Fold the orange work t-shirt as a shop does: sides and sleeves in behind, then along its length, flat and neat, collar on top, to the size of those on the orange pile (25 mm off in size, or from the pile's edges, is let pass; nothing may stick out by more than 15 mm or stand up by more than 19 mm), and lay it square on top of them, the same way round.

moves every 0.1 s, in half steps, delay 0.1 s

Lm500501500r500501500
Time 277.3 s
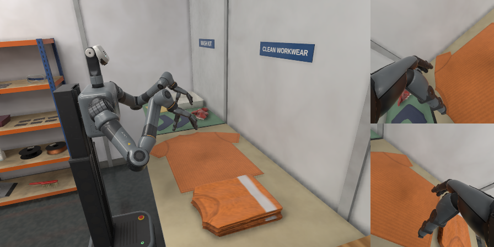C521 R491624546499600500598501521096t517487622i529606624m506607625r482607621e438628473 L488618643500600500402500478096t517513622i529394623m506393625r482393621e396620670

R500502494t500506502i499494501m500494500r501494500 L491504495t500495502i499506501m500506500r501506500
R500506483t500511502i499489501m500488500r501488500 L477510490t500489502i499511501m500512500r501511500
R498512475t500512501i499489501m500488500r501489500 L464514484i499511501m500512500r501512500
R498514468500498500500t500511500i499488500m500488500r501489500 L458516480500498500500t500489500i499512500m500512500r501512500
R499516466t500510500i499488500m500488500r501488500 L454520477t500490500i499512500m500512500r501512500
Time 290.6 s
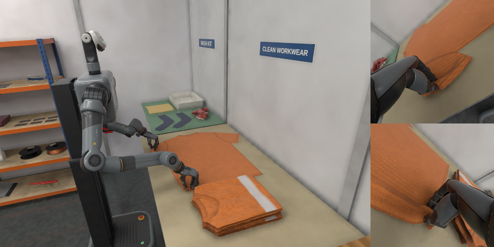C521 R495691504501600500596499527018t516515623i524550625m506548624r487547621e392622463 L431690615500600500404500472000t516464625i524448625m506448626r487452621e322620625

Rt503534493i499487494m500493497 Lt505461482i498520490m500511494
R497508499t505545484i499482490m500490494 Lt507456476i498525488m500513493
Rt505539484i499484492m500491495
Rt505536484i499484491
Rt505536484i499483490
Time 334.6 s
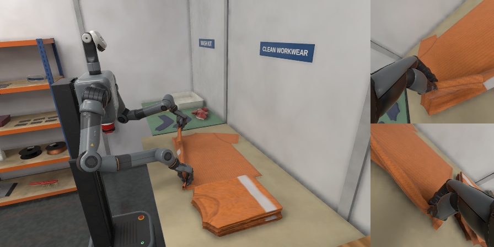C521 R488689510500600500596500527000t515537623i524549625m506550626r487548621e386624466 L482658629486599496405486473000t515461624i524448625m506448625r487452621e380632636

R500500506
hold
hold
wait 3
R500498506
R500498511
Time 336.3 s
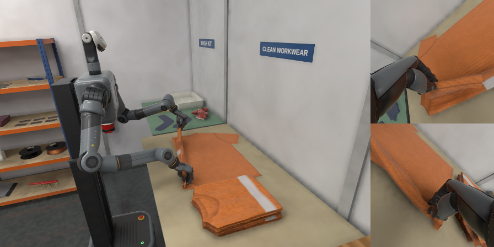C521 R488689512500600500596500527000t514537623i524549624m506550626r487548621e386624467 L482658629486599496405486473000t515461624i524448625m506448625r487452621e380632636

hold
hold
hold
R501498513
R500498517
hold
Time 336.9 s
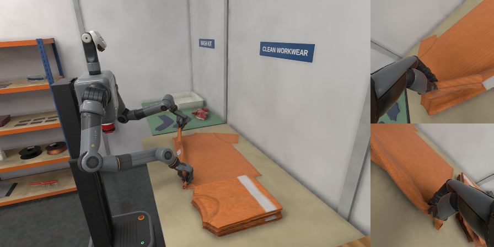C521 R488690513500600499596500527000t513537623i524549624m506550626r487548621e386625468 L482658629486599496405486473000t515461624i524448625m506448625r487452621e380632636

hold
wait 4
R502496516
R501496519
hold
hold
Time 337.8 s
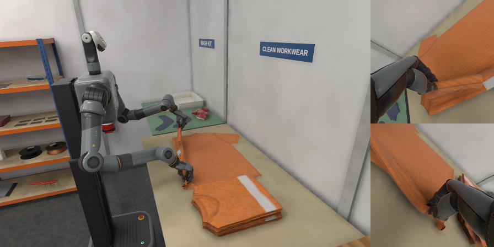C521 R488689515500600499596500527000t512537623i523547624m506550626r487548621e387625469 L482658629486599496405486473000t515461624i524448625m506448625r487452621e380632636

R500498506t510539480
hold
R500498506
L501500502
R500498506
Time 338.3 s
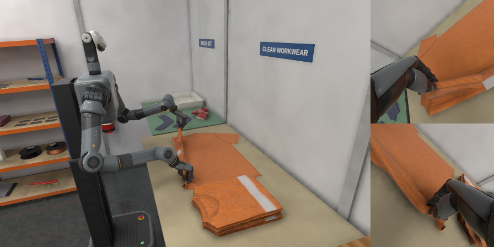C521 R488690515500600500596500527000t512538623i523547624m506550626r487548621e387625469 L482658629486599496405486473000t515461624i524448625m506448625r487452621e380632636

hold
hold
R500490500 L500502500
R500482494 L499504498
R498478486 L500504496
R498476479 L501504493
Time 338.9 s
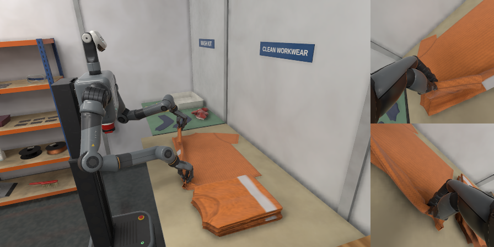C521 R488687513500600500596500527000t512538623i523547624m506550626r487548621e386625468 L482658628486599496405486473000t515461624i524448625m506448625r487452621e380632636

R500478472 L501504493
R499480470 L501504493
R498484468 L501504493
R497488467 L501502493
R498492468 L501502493
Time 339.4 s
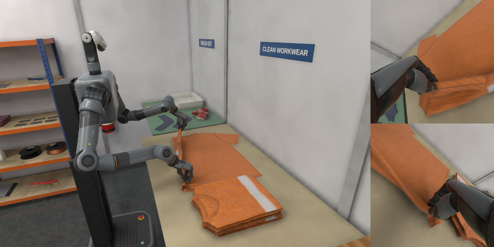C521 R487682506500600500596500527000t512538623i523547624m506550626r487548621e385621462 L482659627486599496405486473000t515461624i524448625m506448625r487452621e380632635

R498496475500502500500 L501502493
R498498486
hold
R500498500 L499500503
hold
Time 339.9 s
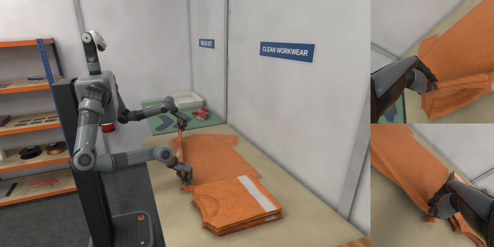C521 R487682502500600501596500527000t512538623i523547624m506550626r487548621e383618460 L483660625486599496405486473000t515461624i524448625m506448625r487452621e380632634

hold
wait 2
R504454500
R510412503
R526400507
R546396514t510538479
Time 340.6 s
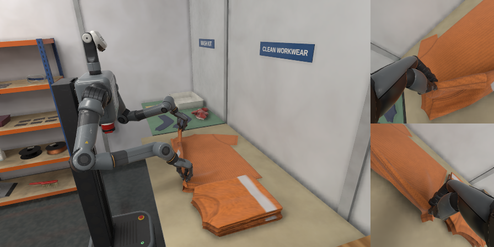C521 R487675502499600500597501526000t512538623i523547624m506551627r487548621e384617457 L483660625486599496405486473000t515461624i524448625m506448625r487452621e380632634

R538412513t510539479
R522436511m500485491
R486510502499500503500t509533481i499485491
hold
hold
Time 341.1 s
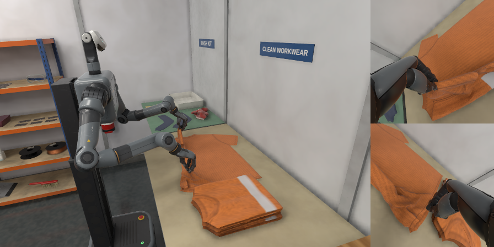C521 R490667503498600500596502526000t512544621i523541621m506551626r487548621e389616456 L482660626487599496405486473000t515461624i524448625m506448625r487452621e380632634

Rt505498502i501508503m500499498r500504500
hold
Rt506513495i500499498m500494495
Rt506515494i500496498m500493496
Rt506516493i500495497m500493496
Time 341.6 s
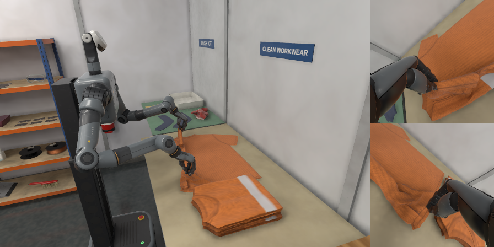C521 R491668503498600500596502526000t513543623i523545623m506553626r487551621e389616456 L483660626486599496405486473000t515461624i524448625m506448625r487452621e380632634

Rt505512495i500497499m500494497
Rt504503498i500502501m500496498
Rt503497500i500506502m500498499
Rt503497500
hold
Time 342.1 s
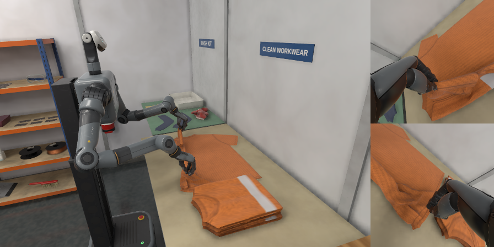C521 R491668503498600500596502526000t512543622i523546623m506553626r487552621e389616456 L483660625486599496405486473000t515461624i524448625m506448625r487452621e380632634

Rt502499500
hold
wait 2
Rt501501500m500498499
hold
hold
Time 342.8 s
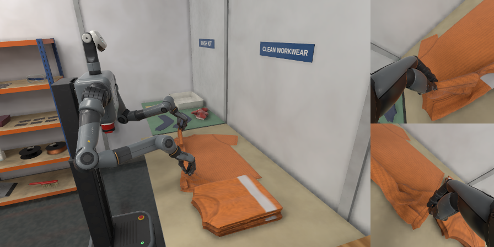C521 R491668503498600500596502526000t514540622i524551624m506552625r487552621e389616456 L483660625486599496405486473000t515461624i524448625m506448625r487452621e380632634

R504506500i500499500
R507514501501500497500t501496501i500504501m500504500r500505501
R509520501502500495500t500484502i501515502m500516501r499516501
R509524501501500493500t500475501i502523501m500525500r498525500
R509526501501500493500t501478501i502524500m500519500r498519499
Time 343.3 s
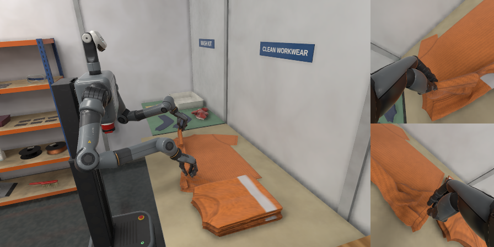C521 R493671503500600501597499526014t515531623i525560626m506562625r486562622e389617457 L483660625486599496405486473000t515461624i524448625m506448625r487452621e380632634

R511528500501500493500t501487500m500513499
R511530500501500491500r499506500
R508532499501500491500i500502499
R504534500501500493500t501499500r500503500
R504532500501500493500
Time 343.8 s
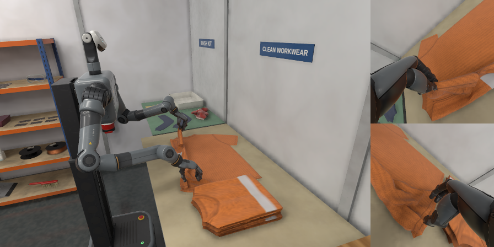C521 R495680503508600502596492526050t515513624i527580625m506580625r484580621e387620461 L483660625486599496405486473000t515461624i524448625m506448625r487452621e380632634

R504528500501500493500t501500500
R502526499501500493500
R500524500501500493500
R500520500502500495500
R500510500
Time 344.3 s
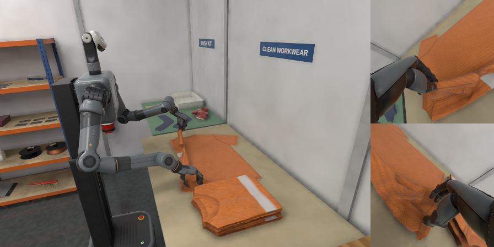C521 R496687503514599504595486526050t517513624i527580625m506580625r484580621e385623465 L483660625486599496405486473000t515461624i524448625m506448625r487452621e380632634

hold
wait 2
R498502501
R498508501
R500512500
R502510499
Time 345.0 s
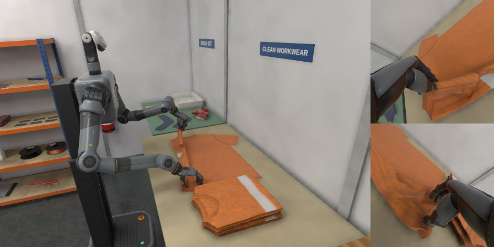C521 R496689503514599504595485526050t517513624i527580625m506580625r484580621e385624466 L483660625486599496405486473000t515461624i524448625m506448625r487452621e380632634

R500508500
R500508500
R500508500
Rt501501500
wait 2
R500506500499500498500
Rt501501500
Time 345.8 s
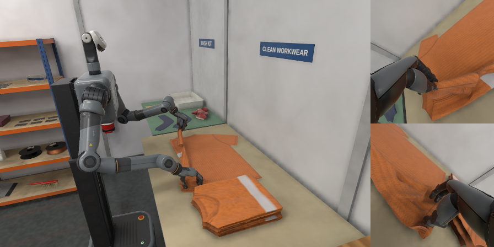C521 R496689503514599504595486526050t516513623i527580625m506580625r484580621e385624467 L482660625486599496405486473000t515461624i524448625m506448625r487452621e380632634

hold
R499508498
Rt501502500
hold
R500508500
Rt501502501
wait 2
R497508499
R496508500
R495508498
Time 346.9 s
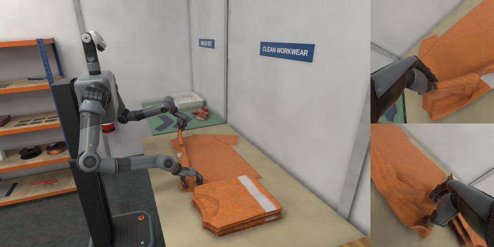C521 R496689503514599504595485527049t517514624i527580625m506580625r484580621e385624467 L482660625486599496405486473000t515461624i524448625m506448625r487452621e380632634

R495506498t501500500
R495508498
R495508498t500498500
R493506499t500497500
R493506499t500496500
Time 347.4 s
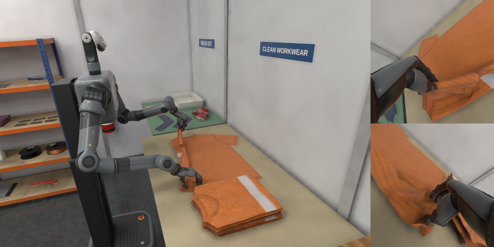C521 R495689502514599504595485527047t517517624i527580625m506580625r484580621e384624466 L482660625486599496405486473000t515461624i524448625m506448625r487452621e380632634

R493508499t500495500
hold
R492506497t500494500
Rt500493500
Rt500493500
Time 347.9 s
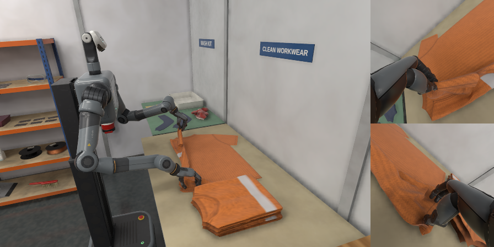C521 R494689502515599504595485526047t517516623i527580625m506580625r484580621e383623466 L483660626486599496405486473000t515461624i524448625m506448625r487452621e380632634

hold
Rt500494500
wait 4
R497500499501500502500t500492501i500502500m500503500r500502500
R496492500t500490500i500504500m500504500r500504500
R492482501499500503500t500491500
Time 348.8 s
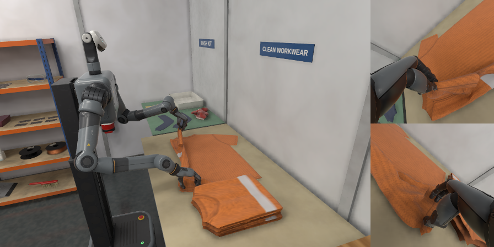C521 R493689502514599504595486526055t517510624i527581625m506581625r484581621e382623466 L483660625486599496405486473000t515461624i524448625m506448625r487452621e380632634

R489476500498500505500m500502500
R486476502t500502500
R479478502500500504500t500505500
R473484502498500505500t500505500
R471492503498500505500
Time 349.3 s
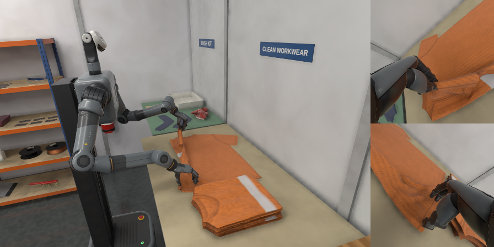C521 R489683502510599503596490527060t517507623i527584625m506584625r484584621e380621463 L483660625486599496405486473000t515461624i524448625m506448625r487452621e380632634

R472504505500500504500
R474512504500500506500t500501500
R482520503500500506500
R489524500498500505500
R494522500
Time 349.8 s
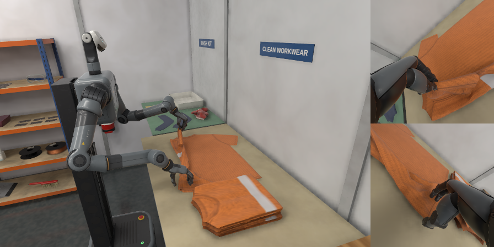C521 R482686503505600502596495527058t517509623i527584625m506584625r484584621e376620463 L483660625486599496405486473000t515461624i524448625m506448625r487452621e380632634

R498518501499500503500
R501510502
hold
R500500500
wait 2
R500500500
R502502499
R503504501
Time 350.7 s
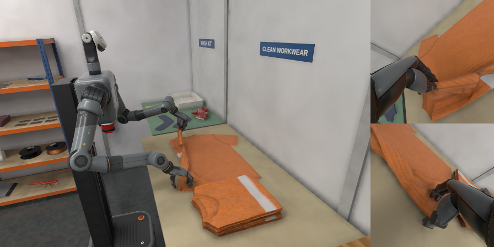C521 R482689503503600501596497527058t517509623i527584625m506584625r484584621e377621464 L483660625486599496405486473000t515461624i524448625m506448625r487452621e380632634

R503506503
R503506501
hold
hold
R500500500
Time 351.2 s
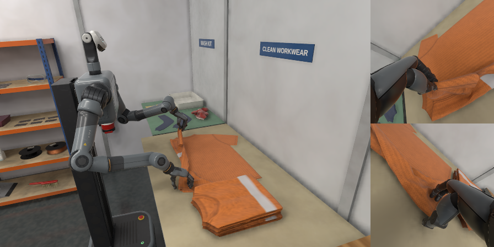C521 R482690503503600501596496527058t517509623i527584625m506584625r484584621e378621464 L483660625486599496405486473000t515461624i524448625m506448625r487452621e380632634

hold
Rt500503500i500497500m500497500r500497500
R502500499t500505500i500495500m500495500r500495500
R503500501t500505500i500495500m500495500
R503500501t500505500i500495500m500495500r500495500
R503500501t500504500i500495500m500495500r500495500
R503500501t500504500i500495500m500495500r500495500
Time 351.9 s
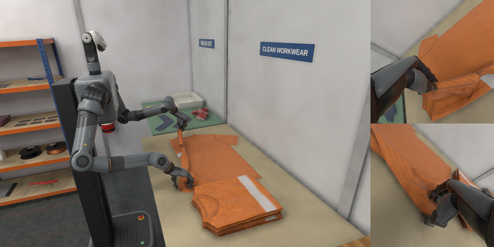C521 R483690504503600501596496527046t517515623i526578625m506577625r485578621e378621464 L483660625486599496405486473000t515461624i524448625m506448625r487452621e380632634

R503500501t500504500i500495500m500495500r500495500
R503500501t500504500i500495500m500495500r500495500
R504498500t500504500i500495500m500495500r500495500
Rt500504500i500495500m500495500r500495500
R503500501t500504500i500495500m500495500r500495500
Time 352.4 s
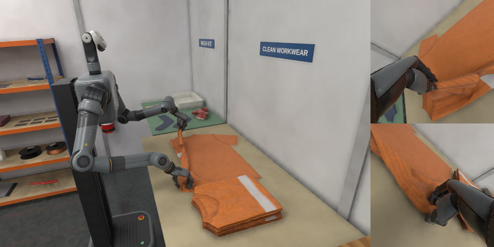C521 R484690504503600501596497527031t517521624i526569625m506569625r485569621e379622465 L483660625486599496405486473000t515461624i524448625m506448625r487452621e380632634

R503500501t500504500i500495500m500495500r500495500
R503500501t500504500i499495500m500495500r500495500
R504500500t500504500i499494500m500495500r500495500
Rt500505500i499494500m500495500r500494500
Rt500505500i499494500m500495500r500494500
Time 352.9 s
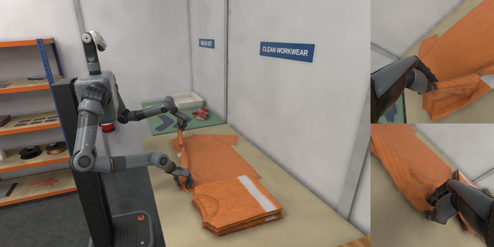C521 R485690504503600501596496527019t517526624i525562625m506562625r486562621e380622465 L483660625486599496405486473000t515461624i524448625m506448625r487452621e380632634

Rt500505500i499494500m500495500r501494500
Rt500505500i499493500m500495500r501494500
Rt500505500i499493500m500494500r501494500
R500500500t499506500i499492499m500494500r501494499
Rt499506500i499493498m500494499r501494499
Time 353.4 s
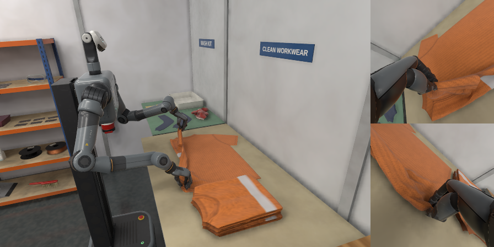C521 R485690504503600501596496527005t517532624i524554626m506555625r487553622e380622465 L483660625486599496405486473000t515461624i524448625m506448625r487452621e380632634

Rt500508499m500493499
Rt502518494i499489496m500493497
Rt504533486i498480491m500489494
Rt506543477i498473486m500486491
hold
hold
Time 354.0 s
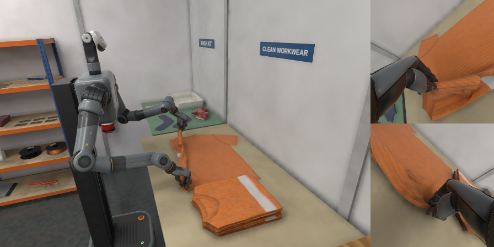C521 R485690504503600501596496527001t517535624i524551625m506553626r487549621e380622465 L483660625486599496405486473000t515461624i524448625m506448625r487452621e380632634

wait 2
R502500499
R504496500
R507492501
R508492503
R508492503
R510490503
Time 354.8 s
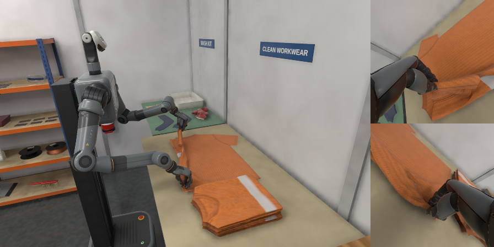C521 R486689504503600501596497526001t517535624i524551625m506553626r487549621e381622464 L483660625486599496405486473000t515461624i524448625m506448625r487452621e380632634

R510488503
R508488503
R508490503
R507492501
R508490503
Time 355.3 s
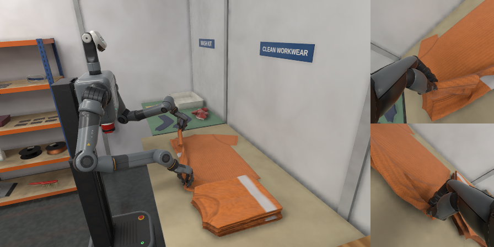C521 R488687505503600501596497526001t517535624i524551625m506553626r487548621e383622464 L483660625486599496405486473000t515461624i524448625m506448625r487452621e380632634

R508488503
R508490503t506541478
R510490503
R510492503
R510490503m500485492
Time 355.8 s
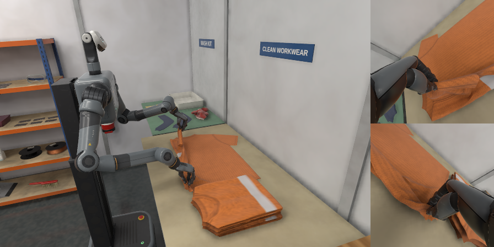C521 R491684505503600501596496526000t516535624i524551625m506553626r487548621e386622464 L483660625486599496405486473000t515461624i524448625m506448625r487452621e380632634

R507490501
R508490503
R498500501
hold
hold
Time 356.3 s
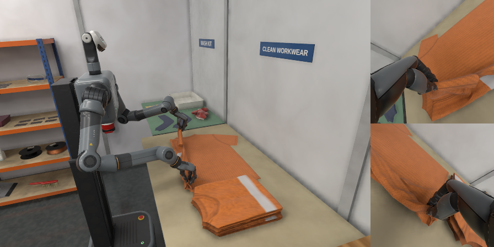C521 R492684505503600501596497526000t516535624i524551625m506552626r487548621e386622464 L483660625486599496405486473000t515461624i524448625m506448625r487452621e380632634

hold
R501498502
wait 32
R506500500498500505500
R511504500496500512500
R516506498495500515500
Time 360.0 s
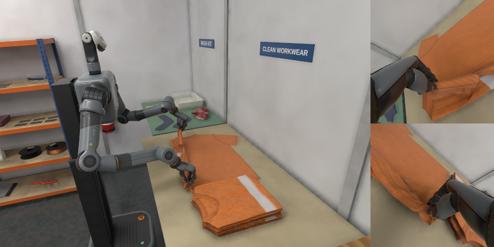C521 R492684505502600500596498526000t516535624i524551625m506552626r487548621e387622464 L483660625486599496405486473000t515461624i524448625m506448625r487452621e380632634

R518508497496500517500
R517512495495498519500
R516512496494498517500
R511512496495500515500
R507512497496500512500
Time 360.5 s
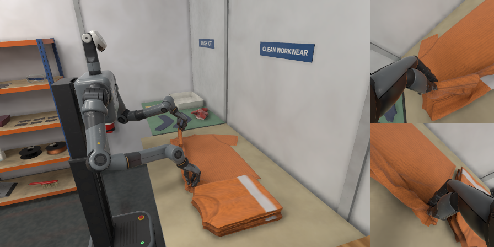C521 R495687504486599496595514527000t516535624i524551625m506552626r487548621e399622463 L483660625486599496405486473000t515461624i524448625m506448625r487452621e380632634

R504506499497500508500
hold
hold
hold
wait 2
R506500500
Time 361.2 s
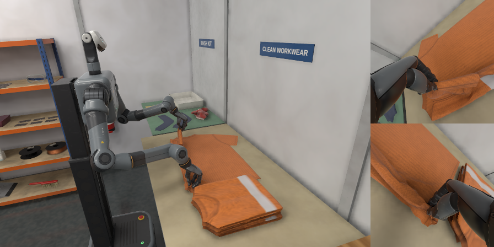C521 R496689504480598494594521526000t516535624i524551625m506552626r487548621e402621464 L483660625486599496405486473000t515461624i524448625m506448625r487452621e380632634

R509500501
R507500501
hold
R504500500
hold
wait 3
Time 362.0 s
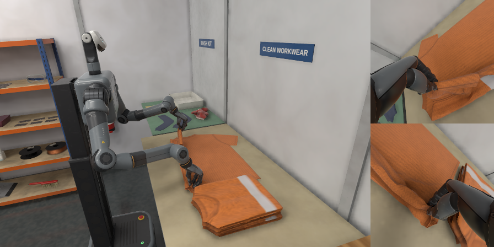C521 R497689504480598494594521526000t516535624i524551625m506552626r487548621e404622465 L483660625486599496405486473000t515461624i524448625m506448625r487452621e380632634

hold
R507498501
R512498502
R510500503
Rt507542478
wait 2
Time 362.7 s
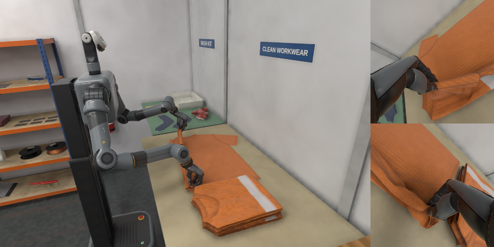C521 R498689504480598494594521526000t516535624i524550625m506552626r487548621e405622465 L482660625486599496405486473000t515461624i524448625m506448625r487452621e380632634

hold
hold
R512498502
R514498503
R512496504
Rm500485492
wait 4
R514498503
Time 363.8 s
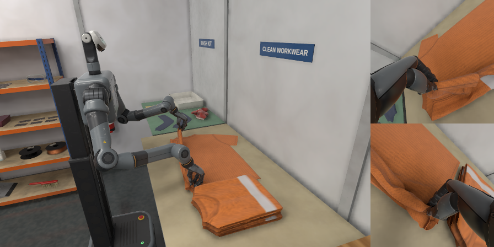C521 R499689504479598494594522526000t515534624i524550625m506552626r487548621e406622465 L482659625486599496405486473000t515461624i524448625m506448625r487452621e380632634

R517498504
R515496505
Rt508544477
Ri498478488
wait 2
Rt509545477
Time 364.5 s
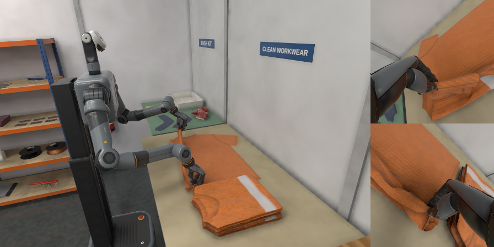C521 R500689505479598494594522526000t513533624i523546623m506551626r487548621e407622466 L482659625486599496405486473000t515461624i524448625m506448625r487452621e380632634

hold
R512496502
R515496505
R517496504m500485492
hold
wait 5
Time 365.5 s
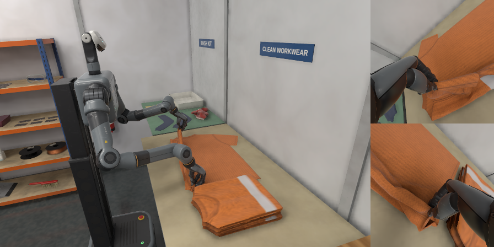C521 R501689505479598494594522526000t511533624i523544623m506550626r487548621e408622466 L482659625486599496405486473000t515461624i524448625m506448625r487452621e380632634

R515494505
R520494507
hold
hold
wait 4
R519492505
